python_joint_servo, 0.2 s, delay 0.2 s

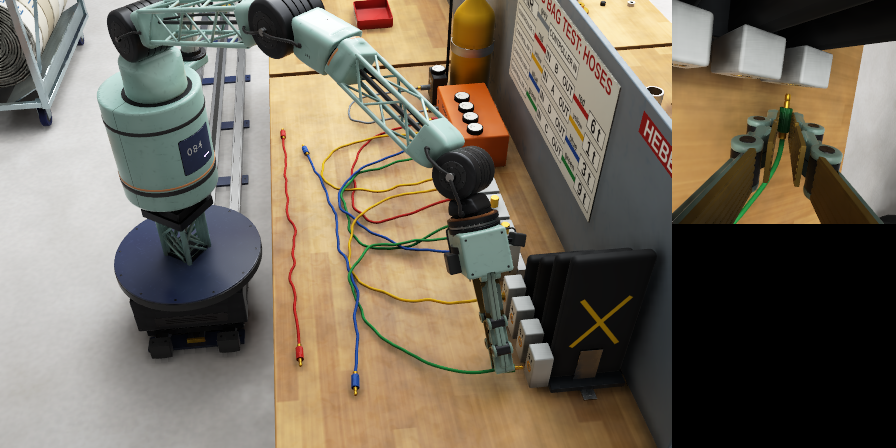R joints 16 67 46 -24 37 -39, 1203 -417 857, 43 -37 -82, 48 -67 56, 13. Torso joints 34. Base. Camera 1419 -1261 1895, -41 64 -65, 86 51 -4
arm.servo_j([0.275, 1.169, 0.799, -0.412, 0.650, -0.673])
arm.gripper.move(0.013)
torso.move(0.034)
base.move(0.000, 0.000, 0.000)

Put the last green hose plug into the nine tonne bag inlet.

arm.servo_j([0.265, 1.188, 0.756, -0.407, 0.676, -0.675])
arm.gripper.move(0.000)
